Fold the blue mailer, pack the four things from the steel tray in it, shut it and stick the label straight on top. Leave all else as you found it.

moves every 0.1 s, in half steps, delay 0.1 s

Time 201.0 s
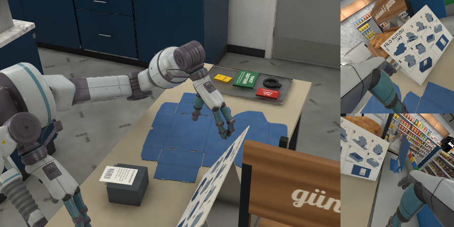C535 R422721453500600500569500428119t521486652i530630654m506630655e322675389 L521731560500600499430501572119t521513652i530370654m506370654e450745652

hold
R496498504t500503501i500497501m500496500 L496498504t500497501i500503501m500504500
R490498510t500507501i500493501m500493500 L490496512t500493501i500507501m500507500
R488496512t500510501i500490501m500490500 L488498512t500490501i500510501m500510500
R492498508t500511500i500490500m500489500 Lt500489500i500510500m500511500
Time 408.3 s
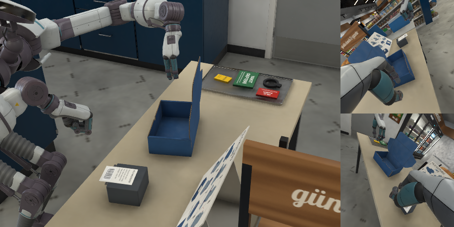C535 R411730545500600500596500528000t547577630i530553578m508550580e299700466 L487733657506600500499500600025t521465653i530419654m505420654e420708768

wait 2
B501501500
B506506502
B514515505
L504504504500500500500 B522523508
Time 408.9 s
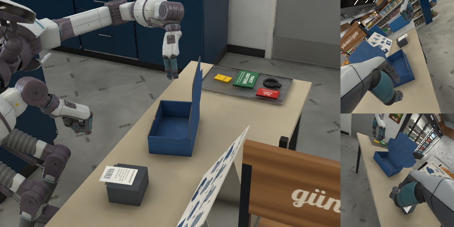C535 R412730546500600500596500528000t547577630i530553578m508550580e300700467 L487732657507600500498500600025t521465653i530419654m505420654e421709768

B528530510
B531533511
L502500500 B531533510
R498500500500502500500 B528530509
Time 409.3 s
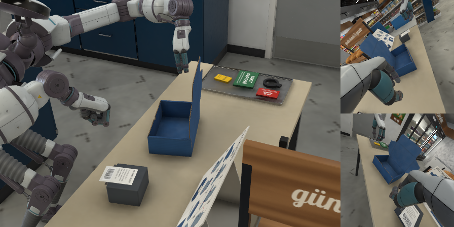C535 R427730558500600500595500530000t547577630i530553578m508550580e317700476 L500733671507600500496500600025t521465653i530419654m505420654e430708780

B522524508
B515516506
B507507503
hold
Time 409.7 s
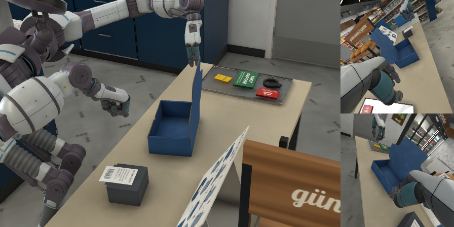C535 R441730570499600500595501532000t547577630i530553578m508550580e332700484 L511733685506600500494500600025t521465653i530419654m505420654e438709792

hold
hold
hold
hold
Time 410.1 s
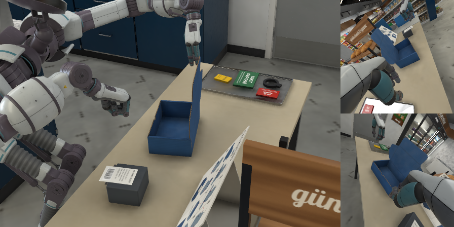C535 R440730569500600500595500532000t547577630i530553578m508550580e333700485 L510732684507600500494500600025t521465653i530419654m505420654e438708792

hold
hold
hold
hold
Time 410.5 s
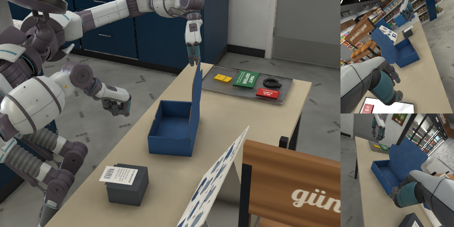C535 R441730569500600500595500532000t547577630i530553578m508550580e333700485 L511733684507600500493500600025t521465653i530419654m505420654e438708792

hold
Rt499502499i500497504
Rt498488510i499491526m500498512
Rt495458525i501510561m499510545
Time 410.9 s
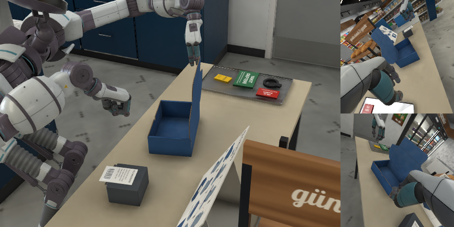C535 R441730569500600500595500532000t547576631i530551579m508550581e333700485 L511733685507600500493500600025t521465653i530419654m505420654e438708792

Rt485439525i503554574m498545568
Rt482436511i505579552m497571558
Rt482448498i500564515m499562528
Rt487469494i497529498m501534505
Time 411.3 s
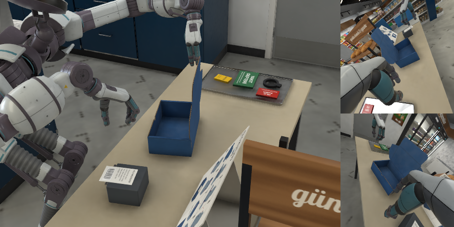C535 R441730569500600500595500532077t532508657i533609657m505602654e333700485 L511733684507600500493500600025t521465653i530419654m505420654e438708792

Ri497512497m500519500
Ri499507499
Rt498498500
hold
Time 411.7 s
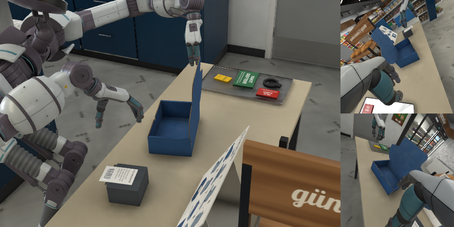C535 R441730569500600500595500532119t522487652i530629653m506629655e333700485 L511733684507600500493500600025t521465653i530419654m505420654e438708792

hold
hold
Le498480502
Le494464506
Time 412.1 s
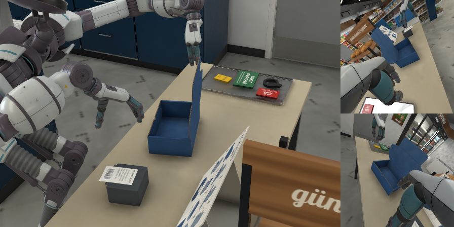C535 R441730569500600500595500532119t521486652i530630653m506630655e333700485 L511733684507600500494500600025t521465653i530419654m505420654e438708792

Le492456508
Le492456506
Le492460506
Le492456504
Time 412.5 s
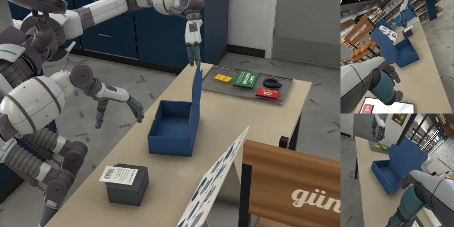C535 R441730569500600500595500532119t521486652i530630653m506630655e333700485 L511733684507600501493500600025t521465653i530419654m505420654e437701793

Le494460502
Le492456504
Le492462500
hold
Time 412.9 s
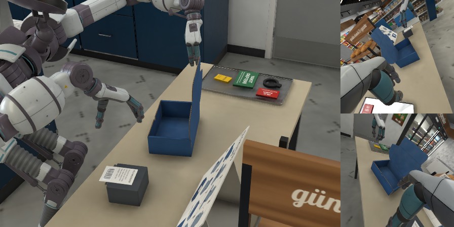C535 R441730569500600500595500532119t521486652i530630653m506630655e333700485 L511733685507600501493500600025t521465653i530419654m505420654e436692794

Le496482500
hold
hold
hold
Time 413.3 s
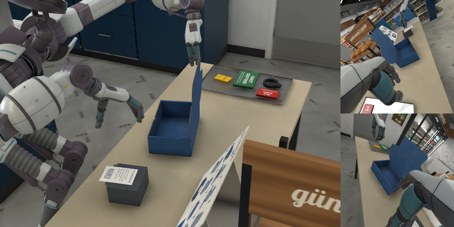C535 R441730569500600500595500532119t521486652i530630653m506630655e333700485 L511733685507600500493500600025t521465653i530419654m505420654e435688794

L530510510500484500500t500503500i500498500m501497500
L562522522498468500500t500506500i500494500m501493500
L580530528498460500500t500510500i500491500m500490500
L580532528498460500500t500511500i500489500m500489500e508502492
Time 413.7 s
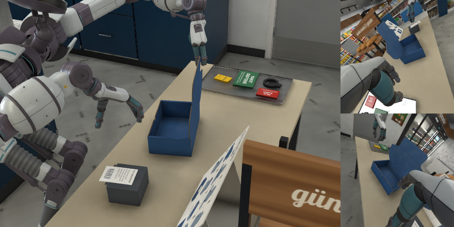C535 R440730569500600500595500532119t521486652i530630653m506630655e333700485 L519735687506600500480501598033t521469653i530415654m506415654e435689793

L578530528500460500500t500511500i500489500m500489500e510498490
L578528528500458500500t500511500i500489500m500489500e510494488
L578528528498458498500t500511500i500489500m500489500e514498486
L580530528498458498500t501512500i500489500m500489500e514496484
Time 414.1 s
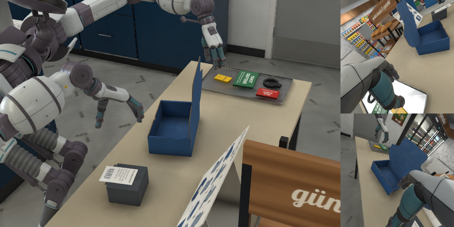C535 R440730569500600500595500532119t521486652i530630653m506630655e333700485 L535741692504600501453501588060t521482653i530401655m506401654e438689791

L580530530500460498500t501512500i500489500m500489500
L578530528500460498500t500512500i500489500m500489500
L578528526500458498500t500511500i500489500m500489500
L578530528500458498500t500510500i500490500m500490500e524496472
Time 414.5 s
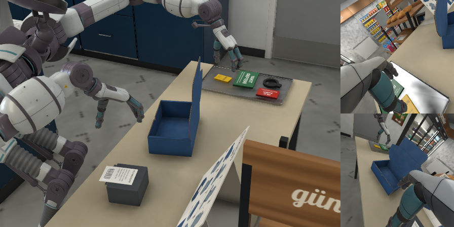C535 R441730569500600500595500532119t521486652i530630653m506630655e333700485 L550747698503600501430502572089t521497653i530387655m506387654e441689787

L578530528500458498500e526494466
L580528528500460498500e528498462
L580530528500460498500t500501500e528500460
L576526526500462498500e528500458
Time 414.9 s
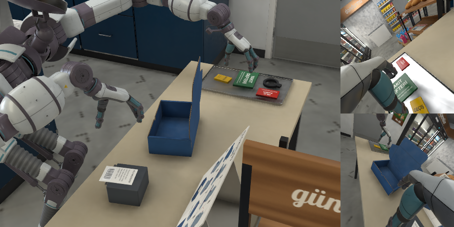C535 R440730569500600500595500532119t521486652i530630653m506630655e333700485 L566753703502600501413501549106t521505653i530379655m506379654e447688780

L548518518500474496500
hold
hold
hold
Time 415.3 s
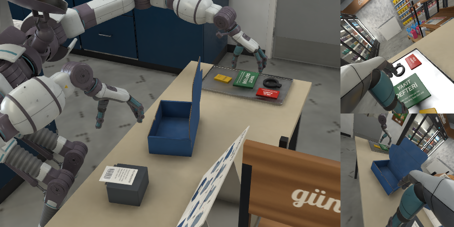C535 R441730569500600500595500532119t521486652i530630653m506630655e333700485 L575756706503600501407503536106t521505653i530379655m506379654e451689774

hold
L510534498
L516564500
L512574500e516526484
